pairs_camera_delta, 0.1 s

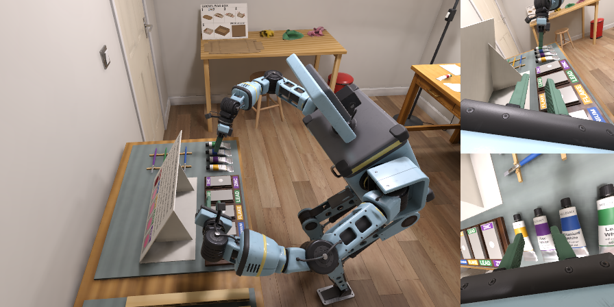R -65 -25 1457, -31 92 24, -5 -27 96, 46. L -59 171 1071, -6 -45 89, 86 42 28, 28. Base. Camera 972, -1 -78 -63

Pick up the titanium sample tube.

R: position x=+2 y=-12 z=+10 rotation rx=+7.8 ry=-3.3 rz=+6.3 | L: position x=+0 y=+0 z=+0
